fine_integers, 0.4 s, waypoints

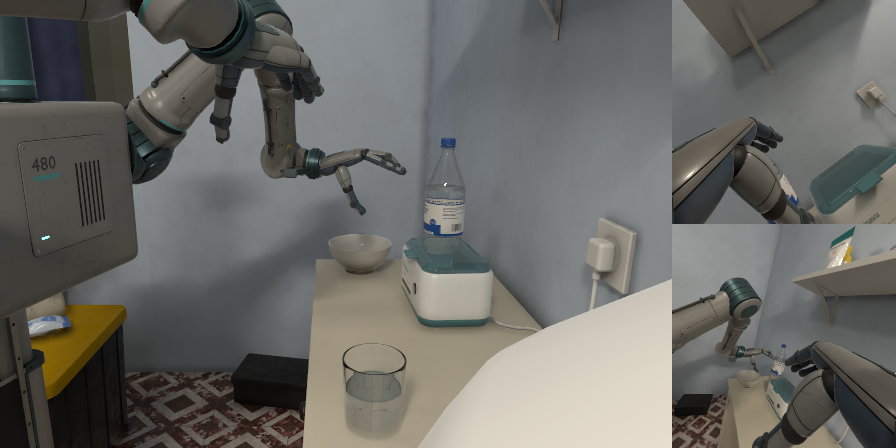R 385 33 395, -27 56 -79, 40 81 43, 93, tips 15 -10 122, 21 103 119, 4 105 123, -13 105 119, -28 101 98. L 432 497 219, 72 4 -69, -68 -16 -72, 93, tips 15 10 122, 21 -103 119, 4 -105 123, -13 -106 119, -28 -102 98. Camera 653 -533 412, -28 93 -25, 96 29 1
38521,3251,39482,-4532,-26164,-7447,9310,1482,-971,12204,2128,10338,11907,393,10506,12291,-1256,10535,11947,-2835,10149,9843,43244,49662,21900,-18955,15911,-7762,9310,1498,976,12201,2127,-10343,11905,399,-10496,12289,-1256,-10559,11938,-2830,-10156,9839

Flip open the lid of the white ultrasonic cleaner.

38519,3217,39473,-4528,-26156,-7454,9310,1481,-970,12205,2128,10337,11907,393,10506,12291,-1256,10535,11947,-2835,10149,9843,48320,42068,15549,-17487,16999,-7841,9310,1496,974,12201,2127,-10339,11906,399,-10490,12291,-1257,-10562,11937,-2830,-10153,9841
